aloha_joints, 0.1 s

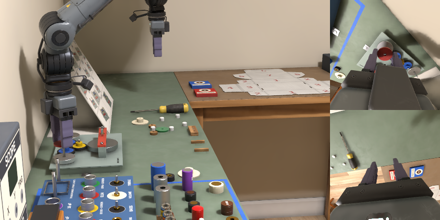R joints 38 57 -106 123 -43 -53 -44, 143 -229 182, 0 0 -100, 1 -100 0, 46. L joints 33 40 -57 41 -52 -18 103, 433 467 80, 0 0 -100, 51 -86 0, 43. Torso joints 717. Base. Camera 267 1793 526, -7 -96 -27, -100 8 -2
[0.580, 0.701, -0.999, 0.723, -0.912, -0.308, 1.798, 0.45, 0.658, 0.989, -1.848, 2.145, -0.756, -0.929, -0.772, 0.49, 0.717, 0.000, 0.000, 0.000]

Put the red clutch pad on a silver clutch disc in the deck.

[0.583, 0.688, -1.003, 0.696, -0.902, -0.301, 1.785, 0.35, 0.658, 0.990, -1.848, 2.145, -0.756, -0.929, -0.772, 0.49, 0.717, 0.000, 0.000, 0.000]
